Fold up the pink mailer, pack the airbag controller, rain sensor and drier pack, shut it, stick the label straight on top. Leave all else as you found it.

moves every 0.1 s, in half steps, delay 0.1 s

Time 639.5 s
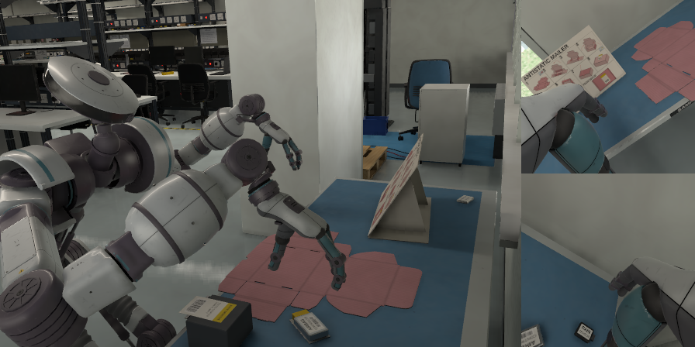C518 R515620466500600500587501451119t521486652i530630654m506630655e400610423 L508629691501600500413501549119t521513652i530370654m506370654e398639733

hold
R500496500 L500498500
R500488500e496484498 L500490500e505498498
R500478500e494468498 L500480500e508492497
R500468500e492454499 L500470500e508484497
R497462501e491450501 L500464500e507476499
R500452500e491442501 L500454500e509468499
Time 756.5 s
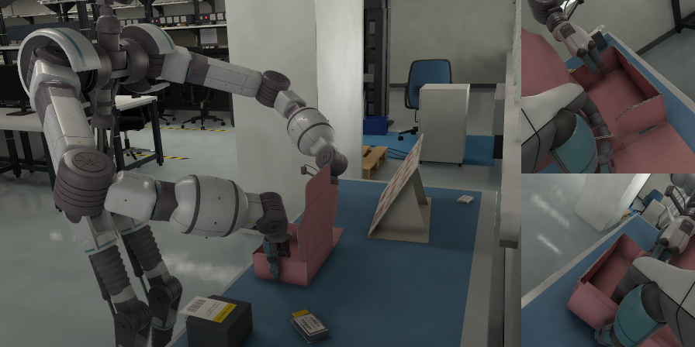C518 R501669558500600500531500595007t523535654i526564652m508559580e400575494 L535666605500600500539500592000t523454632i528435635m509444578e507562719

hold
hold
R498520499
R498526499
hold
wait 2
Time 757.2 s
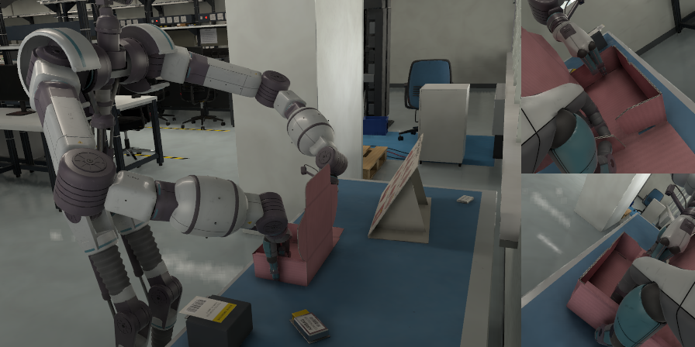C518 R501670558500600499531501595007t523534654i526564652m508559579e400575494 L535666605500600500539500592000t523454632i528435635m509443578e507562718

hold
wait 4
R498528499
R498534499
hold
hold
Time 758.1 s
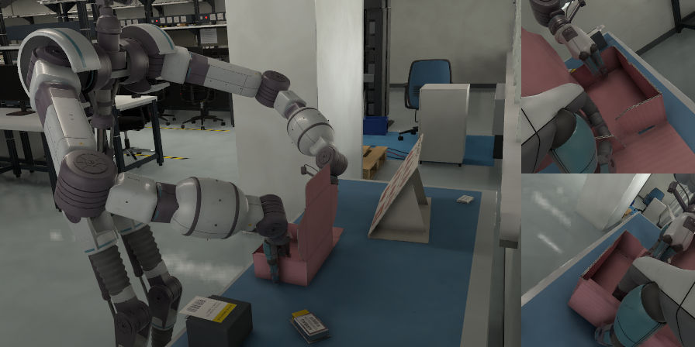C518 R501672558500600499531501595007t523534654i526564651m508559579e400576495 L535666605500600500539500592000t523454632i528435635m509443578e507562718

hold
R498528499
R498534499
hold
hold
hold
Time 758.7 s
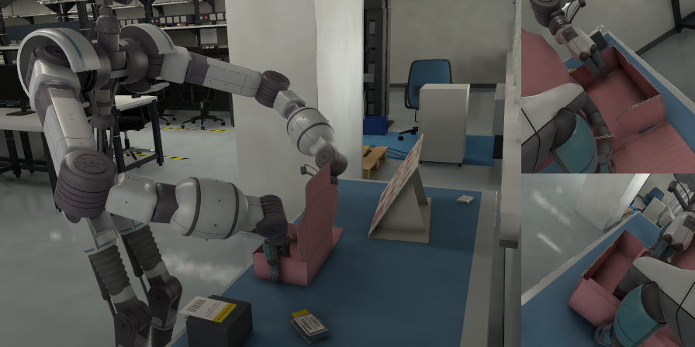C518 R501672558500600499531501595007t523534654i526564651m508559579e400576495 L535666605500600500539500592000t523454632i528435635m509443578e507562718

Rt500517496i500501501
Rt500516496i500502501
hold
Rt499515496i499503501
hold
Rt499515497i499504501
Rm501497500
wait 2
R496534498t499514497i499504502m500497500
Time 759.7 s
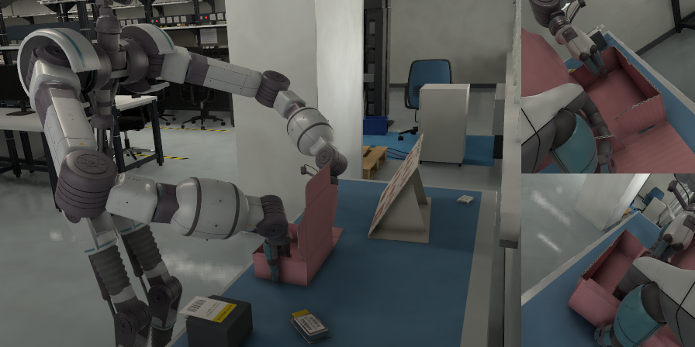C518 R501672558500600499531501595007t523534654i526564651m509559579e401576495 L535666605500600500539500592000t523454632i528435635m509443578e507562718

hold
Ri499505502
hold
Rt499513497
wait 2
Rt499513498i499506502
Rt499512498i499507502m500497501
hold
Rm500496502
hold
Rm500497503
Ri499506503
Rt499511498
Rm500497502
hold
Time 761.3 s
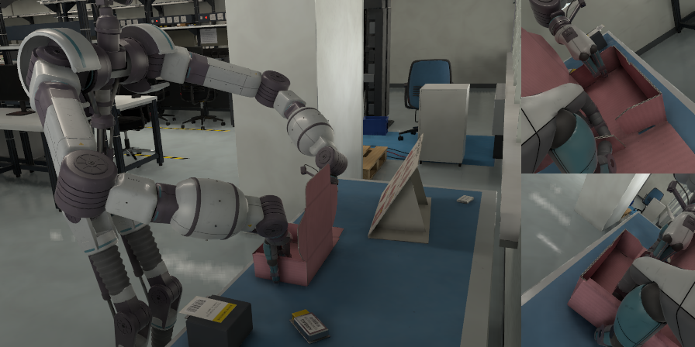C518 R501672558500600499531501595007t523533654i526564652m508558581e400576495 L535666605500600500539500592000t523454632i528435635m509443578e507562718

hold
R494518498506502500500t499512498i499506502 L499518502t502494498i501505498
R493502495506506500500t499513498m500498501e484500491 L499520502
R495486496m500497500e481492488 Lt502495499i501504498
R495474496e482488486 L500520504t502496499
R495466491t500512497m501497499e480488485
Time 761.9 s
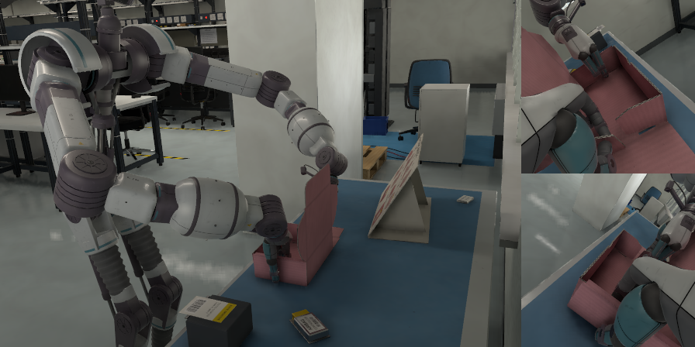C518 R501670558499600500533501594010t522533655i525570653m508558583e399574493 L535666605500600500539500592000t523454632i528435635m509443578e507562719

R494472489e479490487
R494484487m501498498
Rm500498499 Lt502496499
R500502500500500500500 L500502500500500500500m500501502
L502500501
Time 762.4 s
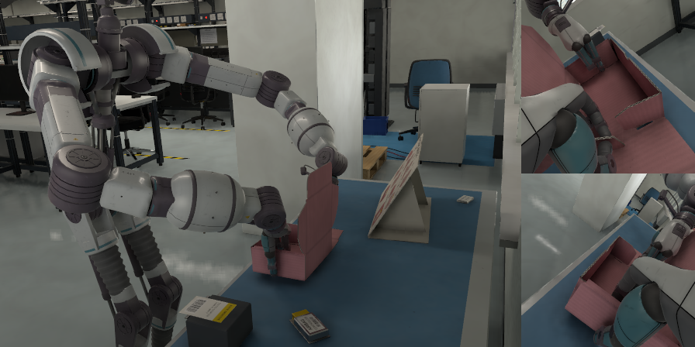C518 R500665556499600499533501594014t523531655i525570654m508560584e399572492 L535666604501600499539500592000t523454633i528434636m509444578e507562718

R501500503
hold
hold
hold
hold
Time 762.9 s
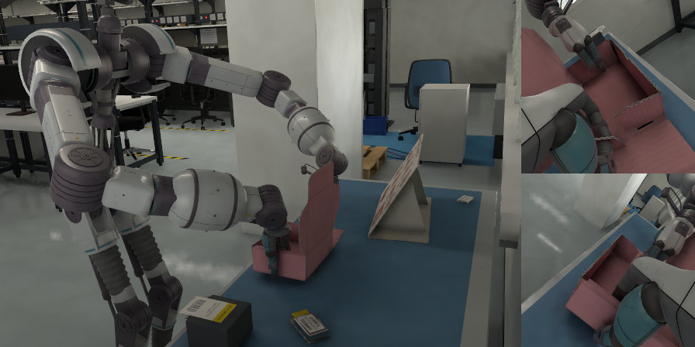C518 R501664556499600498533502594012t523532655i525570654m508559584e399571492 L535665604501600499539501592000t523454633i528434636m509444579e507562719

hold
R495502496505502498500 L495520507
R490498492508502497500 L493528512503498503500
L493526512
R492500493506502496500m500497499 L497524512
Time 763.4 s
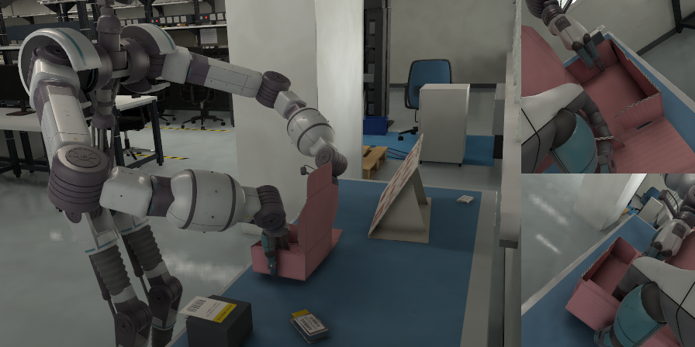C518 R500664556499600500533501594013t522532655i525570654m508560585e398572491 L535666605500600499538500592000t523454633i528434636m509444578e506562719

Rm500497499
hold
R499502493m500497499
R499504493t500517496i500495498
R499506493t500520495i501492497m501498499
R499510493
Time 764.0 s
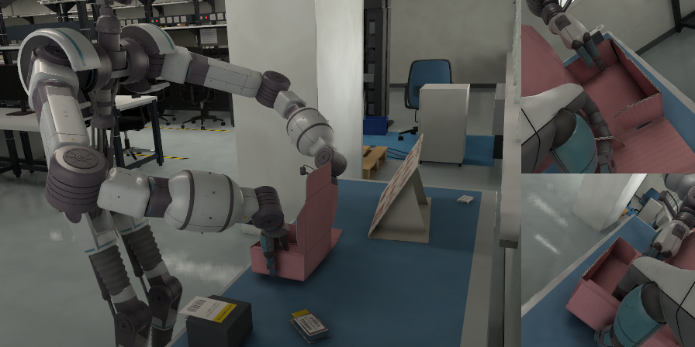C518 R499665556500600500533500594012t522533655i525570653m508561586e397572491 L535666604501600500539500592000t523454633i528434636m509443578e507562718

R500514496t501520495
R499518497m500498499
R501520498
R501520498t500518495
R502518501m500497499 Li500503498m500502503
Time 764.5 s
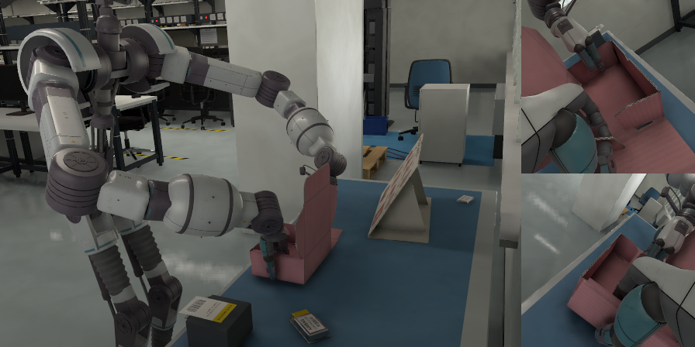C518 R499668555500600500533500594008t522536654i525566652m508562585e397574492 L535666605501600500539499592000t522455633i528436635m509443578e507562718

R502516501i500498499
R503512503 Li500502499
Rm500497499
Rt501516496
hold
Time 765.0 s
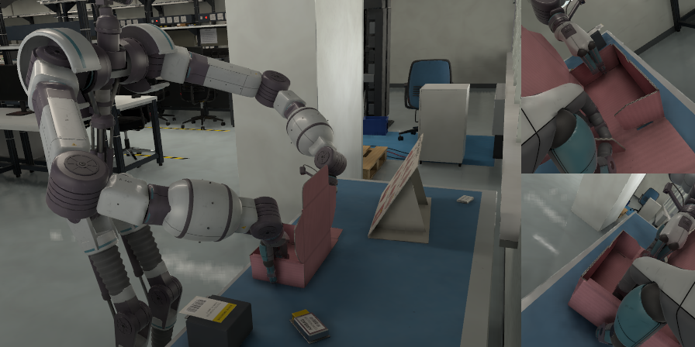C518 R499671555501600500534500594006t522537654i525565652m508561584e396575493 L535666605501600500539499592000t522456633i528436635m509442579e507562718

hold
L499514508500504504500
L498504506500508504500
Ri500499500 L494502498
L491502490499502502500
L490502483
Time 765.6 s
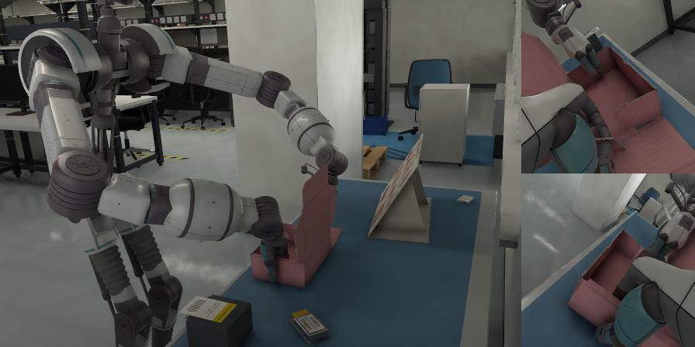C518 R500671555500600500533500594006t522537654i525566652m508561584e397575493 L534665605500600500543500590000t523455633i528435636m509444580e507562718

R499502497t501512497m500498499 L492504484
R491504494504502500500t500504499i500499500m500499500 L494508489e503500486
R486504492504504500500t500499500i500500499m500500499 L496512494
R486502497i500501500m500500499
R494498500t500501500i500500499m500500499 L497510501
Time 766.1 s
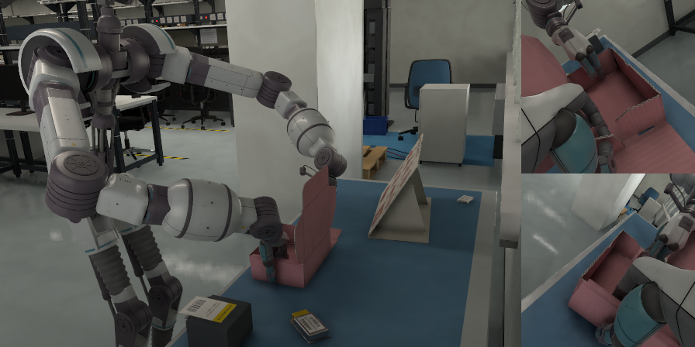C518 R498670554501600500535499594008t522535654i525566652m508561584e395575492 L533665602500600500543500590000t523455633i528435635m509444580e507562716

R498494504t500501500i500499500
R500492504t500500499i500502500m500499500
R502490505t500497499i499507501m500498501
R502486505t500502499i499506501m500498502e504490495
R501484507t500500499i499509501m500498502
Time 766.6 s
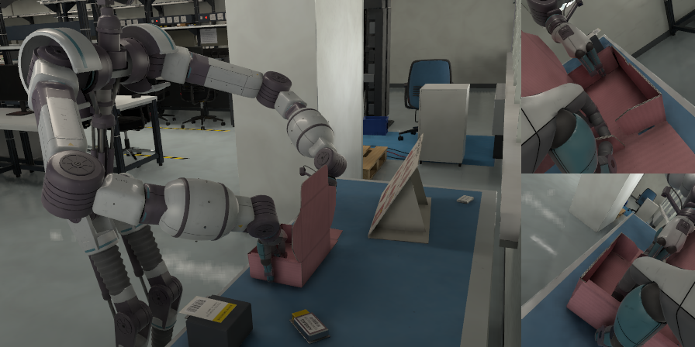C518 R498668555501600501535498594015t522531654i525572653m508560585e394574491 L532666602500600500543500590000t523455633i528435635m509444580e507562716

R501486507t500502499i499509501m500499502 Lt501496499
R503488508497500501500t500499499i498514501m500496505
R505488509t499502499i498511501m500498503
R504488510495500502500t499500499i498512501
R503492510492500503500t499497499i498511500m500499501
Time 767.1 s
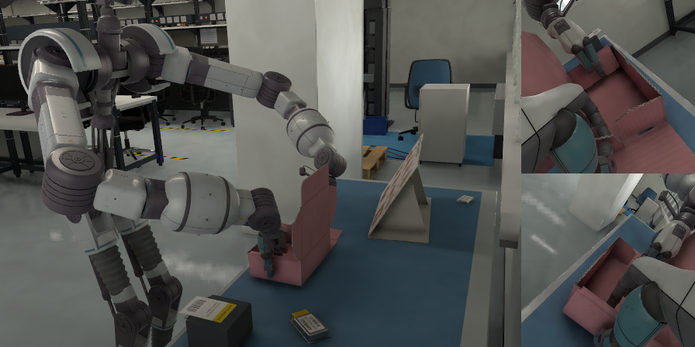C518 R498665557501600500535500594025t522527653i522589654m508557590e396572490 L532666602500600500543500590000t523455633i528435635m509445580e507562716

R503492508490500504500t499497499i498510500
R504496506490500504500
Rt500502500i500502500m500499502
Rt500508500i501492500m500499500
Rt501514499i502486499m500499497
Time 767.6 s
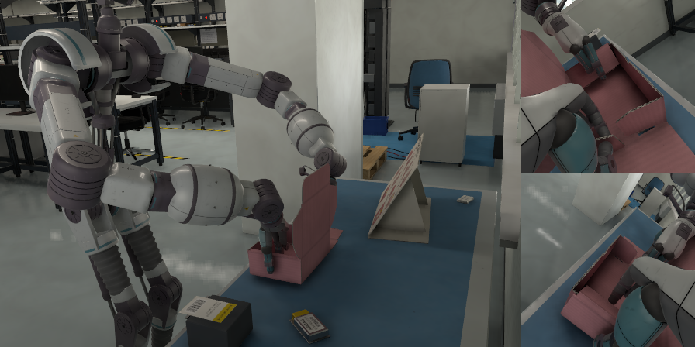C518 R499663558498600493535507593035t521523653i521600655m508555592e399570491 L532666602500600500543500590000t523455633i528435635m509445580e507562716

Rt501515498i502484498
Rt501515497m500500496
Rt500511498m500500496
Rt499506499i500499500m500500496
Rt499503500i499502501m500500496
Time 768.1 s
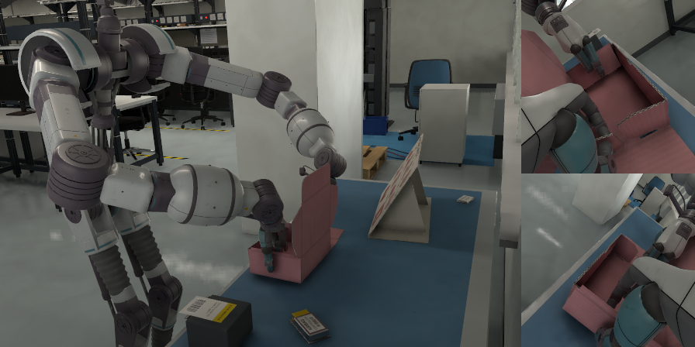C518 R499663558498600493535507593018t523532652i523586653m508555586e399570491 L532666602500600500543500590000t523455633i528435635m509445580e507562716

R503502503497502501500t499510498i500497500m500500496 L499510502t500492497i501507496m500500502
R502506505492506503500t501520495i502486497 L499512502t501487494i502512493
R502508505487506506500t502527492i504478494m500501498 Lt502483491i503516489m500500501
R502508505487504506500t502526492i503482495m500501498 Li503516490m500500499
R503504503490502504500t501529491i502487497 Li501515490
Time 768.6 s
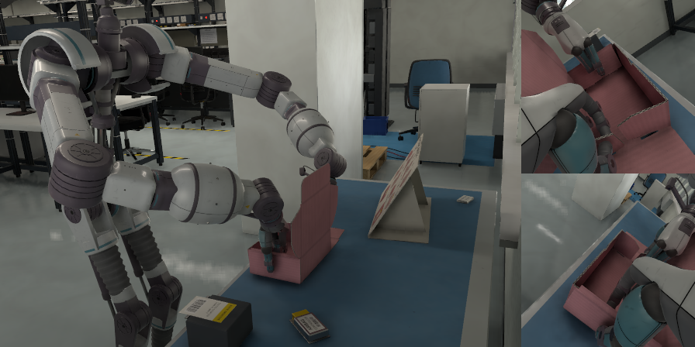C518 R498664558495599489538512592009t523536652i524576652m508555581e400569491 L532666602500600500542500591000t523454633i530436635m509445580e507563716

R504502500492500503500t501528491m500500498 L497512501m500500499
R502500494495500502500t501527490e511488500
R502500494t501528490i501492498
R502498496503502499500t501527490i501490497
R500498494508500497500t501527490
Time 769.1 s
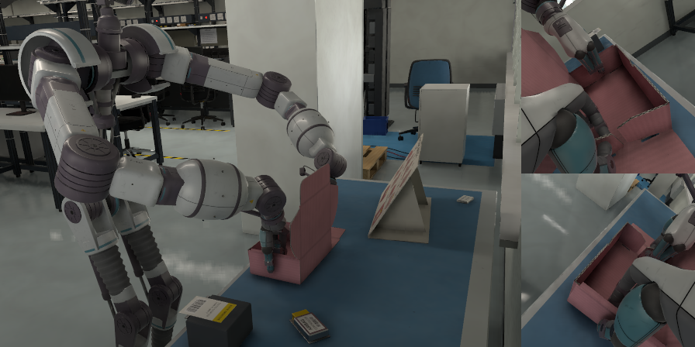C518 R498665557492598482538520591000t524545651i525569651m508557578e403566491 L532666602500600500542500591000t522454633i528436635m509444579e507563716

R500498494510500496500i502488496
R499498491513500494500
R497496490517502494500t502525489
R497496490520502493500
R497496490520502493500
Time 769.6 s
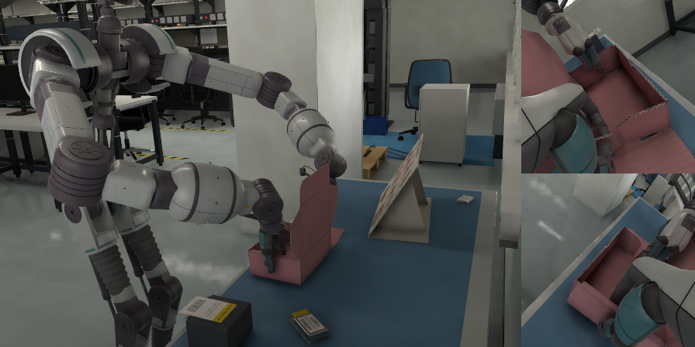C518 R497665556496600491538510592000t523546652i525570652m508558577e397569490 L532666602500600500542500591000t522454633i528436635m509444579e507563716

R499496493518500492500
R500494496516500493500t503528489i503484494
R499496497515500495500
hold
R499500497507502499500
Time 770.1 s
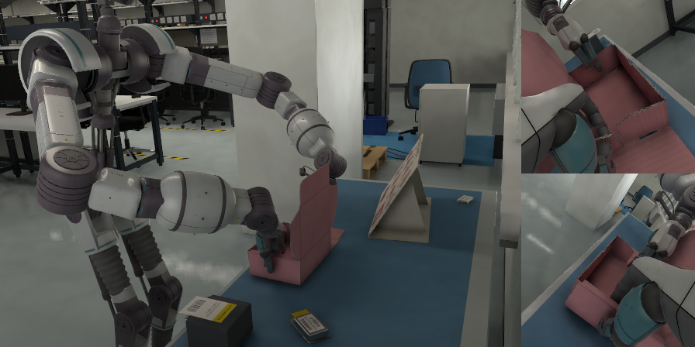C518 R497664555502600503538497592000t524546652i525570653m508558578e392572489 L532666602500600500543500590000t522454633i528436635m509444579e507563716

hold
hold
Rt503528488
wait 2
R498504499504500500500t502523491i501488495
R496510498507500499500t502519493i501492497
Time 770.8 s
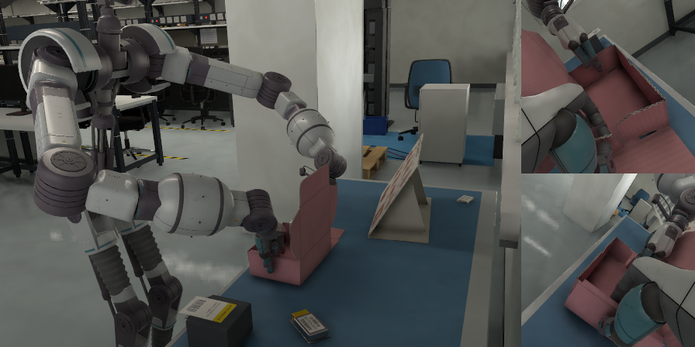C518 R497664555502600504538496592000t524546652i525570653m508558578e391572489 L532666602500600500543500590000t522454633i528436635m509444579e507563716

R496516498t502517494i501494498
R498518499t501516495i500496499
R499518502t501514495i500497499
R500524500t501514495i500498499e502508505
R500528500t501513495e504508506
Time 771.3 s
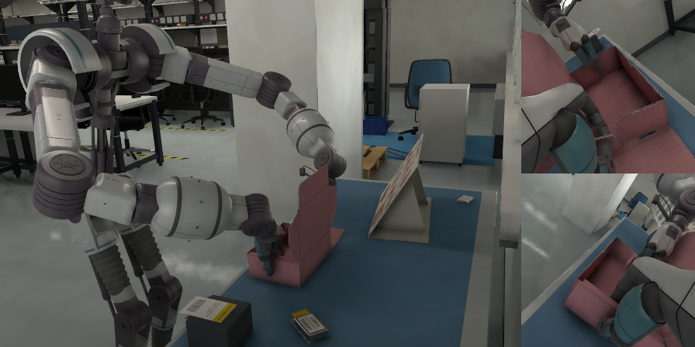C518 R497666555503600505538494592000t524545653i525571653m508558577e391574490 L532666602500600500543500590000t522454633i528436635m509444579e507563716

R498532499t499511496i501495498
R498534499
R498534499
Ri500497499
hold
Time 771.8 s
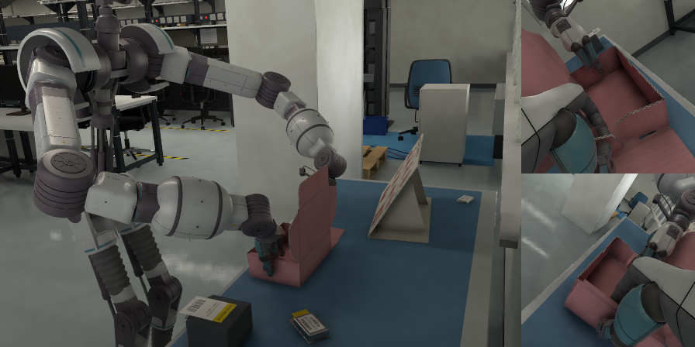C518 R497666555504600505538494592000t524544653i525569652m508557576e391574490 L532666602500600500543500590000t522454633i528436635m509444579e507563715

R497534497
Rt498512497
hold
hold
Rt499506499i500499500m500499502
Rt500501500i500501500m500500501
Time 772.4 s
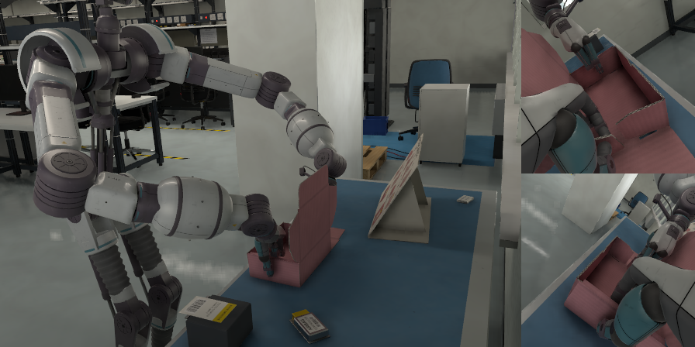C518 R497666555504600505538494592000t524543653i525569652m508557576e391574490 L532666602500600500543500590000t522454633i528436635m509444579e507563715

R496534494t500500499
R496534494t500501499
Rt500502499
R495536491
Rt500502499m500499503
Rt500503499
Rm500499504
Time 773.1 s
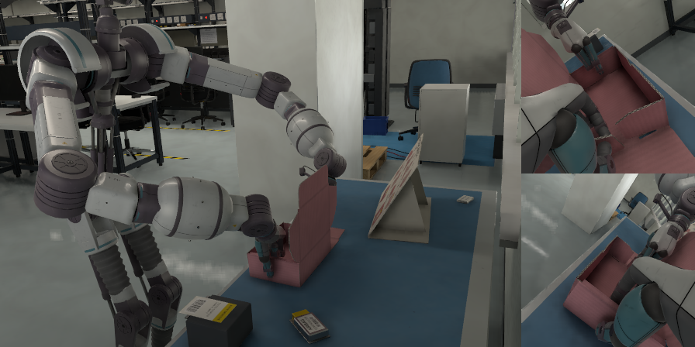C518 R498666556505600505538494592003t524539653i525570652m509556574e391574490 L532666602500600500543500590000t522454633i528436635m509444579e507563716

Rm500499505
Rt499504499
Rt499505499m500500506
Rm500500507
R494530493t499503499i499501500
R495520496502500505500i500501500m500500508
R496510498500500506500t499500499i499503500m499500508
R497500501498500506500m499500509
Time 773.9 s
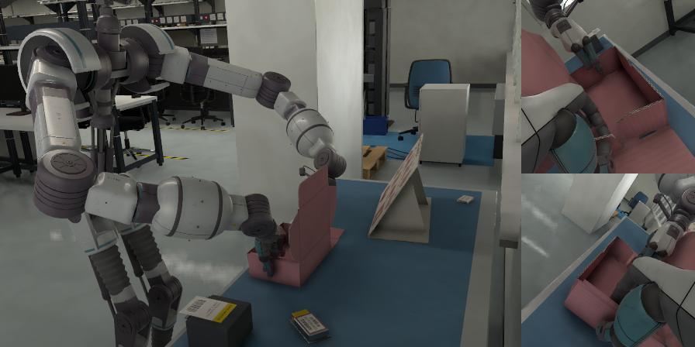C518 R497666555504600504538495592002t523541652i525571652m509556577e391573489 L532666602500600500543500590000t522454633i528436635m509444579e507563716

R499494502498500506500t500498500
R501490503498500506500t500497500m500501504
R501492503t501497501m500501503
R499496502499500502500t500496501i500503501m501499502
Rt499497501i499505502m500500502
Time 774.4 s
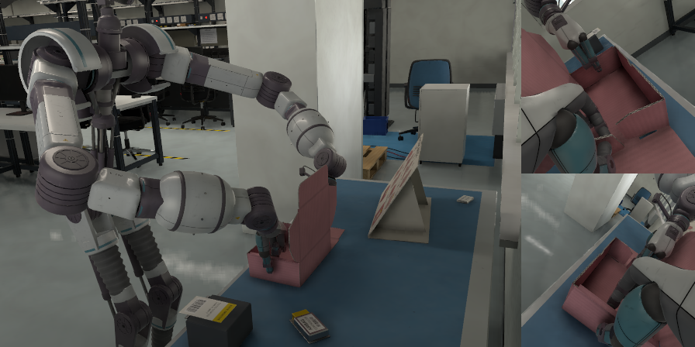C518 R497663555501600502538498592008t523537653i524574653m508557585e392571489 L532666602500600500543500590000t522454633i528436635m509444579e507563716

Ri499506502m500500503
Rt498499500i499505501
Rt499499500m500500503
hold
hold
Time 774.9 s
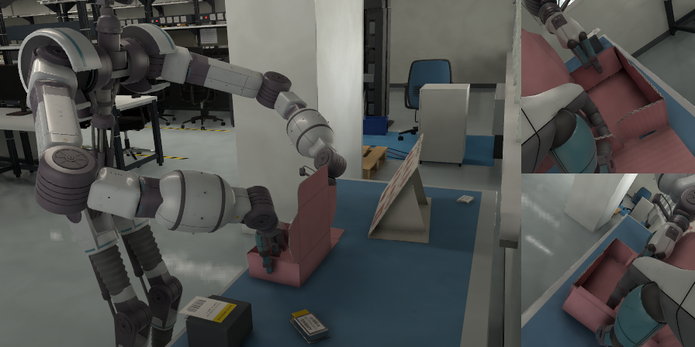C518 R497663555501600502538498592014t522535653i523581654m508556589e392571489 L532666602500600500543500590000t522454633i528436635m509444579e507563716

Rm500499501
R497508501m500499501
R496508500m500499501
Rm500499501
Rm500499501
Ri500499500m500499501
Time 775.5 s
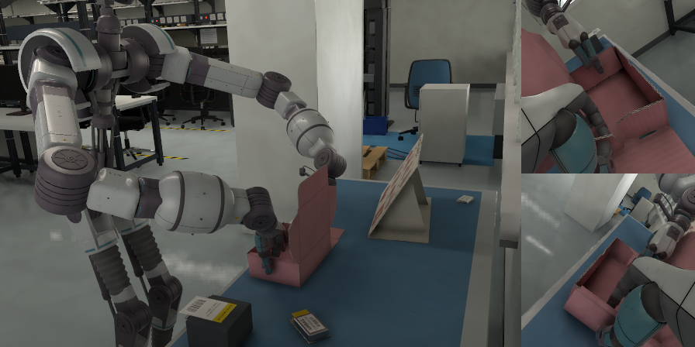C518 R497663555501600502538498592013t522535653i523582655m508555591e392571489 L532666602500600500543500590000t522454633i528436635m509444579e507563716

Rm500499501
Rt500501500i500501500m500500502
R499506502497500503500t500504500
R501510503492500503500t500505500m500500501
R500510500495500502500
R499510497500500500500t500504500
R499508493505500498500t500501500i500498500
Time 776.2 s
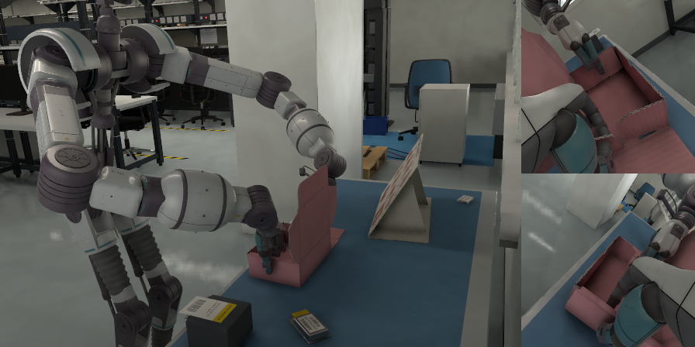C518 R497664556500600499538501592010t522539653i523583655m508555592e393571489 L532666602500600500543500590000t522454633i528436635m509444579e507563716

R497508490508500497500t500506498i501493498m500500498e488506497
R497506490512502496500t501510496i502488497m500500496e482510497
R497506490517502494500t501512496i502488497e475518498
R499506493520500493500i501491498m500500496
R499506493520500493500t501512497m500500496
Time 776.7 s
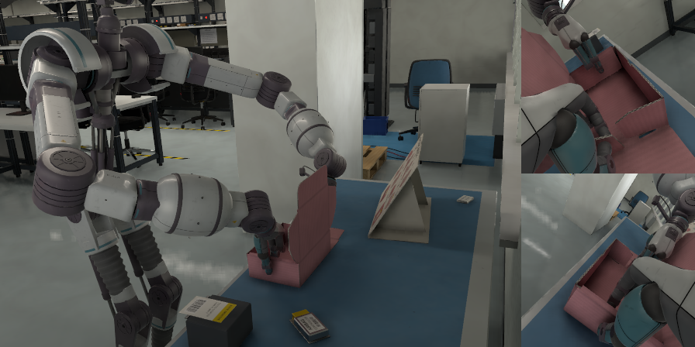C518 R496664555504600508538491592006t522540652i524577653m508557589e389574489 L532666602500600500543500590000t522454632i528436635m509444578e507563716

R499506493515500495500i500495499
R500508496t501512497m500500497
Ri501495499m500500497
Rt502510498i501494499m500500497
Rm500500497 Lt504484492i503515489
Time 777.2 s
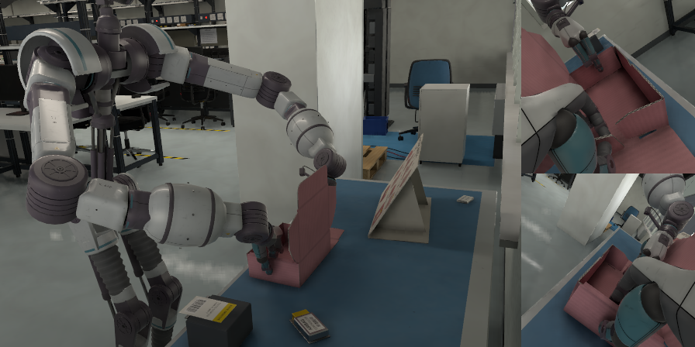C518 R496664554507599515538483591002t521544652i524575653m508557583e386576489 L532666602500600500543500590000t522454633i528436635m509444578e507563716

Rt502510498m500499497
Ri500495498
Rt501509497m500499498
R504506502
R503510499i500496499
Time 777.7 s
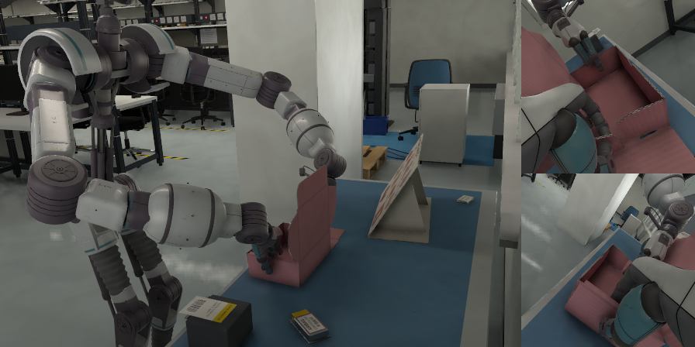C518 R496665554506599516538483591000t522547652i524573653m509556579e386576489 L532666602500600500543500590000t522454632i529436635m509444578e507563716

R501516498t501507498
R501522498
R501528498
R501534498i501495499
R501538498
